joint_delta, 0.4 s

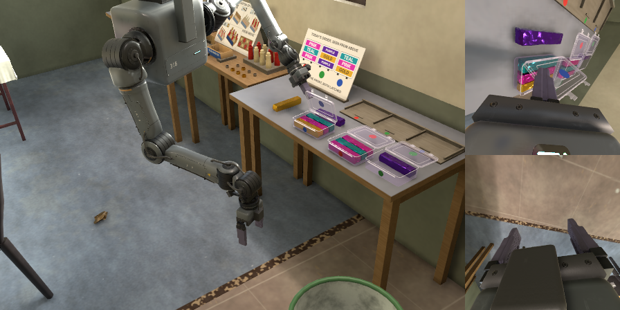R joints 8 -1 -6 80 8 -87 -2, 473 -210 752, 0 0 -100, 0 -100 0, 94. L joints 48 105 -110 107 13 12 -19, 316 547 913, 66 -23 -71, 67 -23 70, 0. Torso joints 497. Base. Camera 1171 -1214 1857, -50 67 -54, 82 56 -6

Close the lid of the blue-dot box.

L500477630590230343544501 B500500500
